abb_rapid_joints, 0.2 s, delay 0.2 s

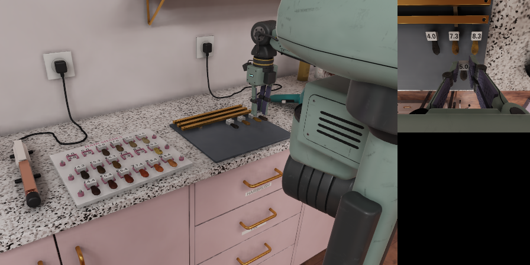R joints 79 101 -83 86 -79 97 13, 687 -318 68, 0 0 -100, -7 -100 0, 21. Torso joints 566. Base. Camera 0 416 476, 73 -52 -45, -58 -82 1
MoveAbsJ [78.7,101.3,-82.9,86.0,-79.1,97.5,12.5], vmax, fine, tool0;
g_MoveTo 21.1;
Set_torso [565.7];
Set_base [0.0,0.0,0.0];

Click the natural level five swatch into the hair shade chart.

MoveAbsJ [72.1,102.9,-82.5,92.6,-76.8,96.5,25.1], vmax, fine, tool0;
g_MoveTo 11.8;
Set_base [-0.1,-0.1,0.0];
